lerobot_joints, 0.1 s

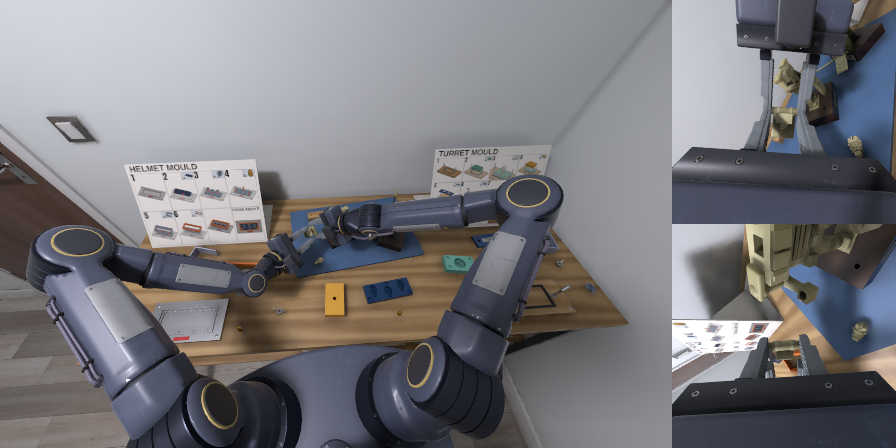R joints 32 54 49 112 82 -11 -48, 524 -20 135, 44 65 -62, -55 -35 -76, 37. L joints 29 60 33 125 -35 -47 87, 499 9 141, 71 -68 -20, -55 -35 -76, 32. Torso joints 536. Base. Camera 49 -12 744, 62 -10 -78, -15 -99 0
{"right_j1.pos": 32.2, "right_j2.pos": 54.3, "right_j3.pos": 49.2, "right_j4.pos": 111.7, "right_j5.pos": 82.2, "right_j6.pos": -11.4, "right_j7.pos": -48.4, "right_grip.pos": 33, "left_j1.pos": 28.6, "left_j2.pos": 60.4, "left_j3.pos": 32.6, "left_j4.pos": 125.4, "left_j5.pos": -34.7, "left_j6.pos": -47.1, "left_j7.pos": 87.4, "left_grip.pos": 29, "t1.pos": 535.9, "forward.pos": 0.0, "left.pos": 0.0, "turn_left.pos": 0.0}

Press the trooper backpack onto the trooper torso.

{"right_j1.pos": 31.5, "right_j2.pos": 53.1, "right_j3.pos": 48.9, "right_j4.pos": 111.8, "right_j5.pos": 82.9, "right_j6.pos": -11.7, "right_j7.pos": -49.9, "right_grip.pos": 0, "left_j1.pos": 29.4, "left_j2.pos": 56.6, "left_j3.pos": 31.8, "left_j4.pos": 128.5, "left_j5.pos": -34.1, "left_j6.pos": -47.1, "left_j7.pos": 85.7, "left_grip.pos": 29, "t1.pos": 536.0, "forward.pos": 0.0, "left.pos": 0.0, "turn_left.pos": 0.0}
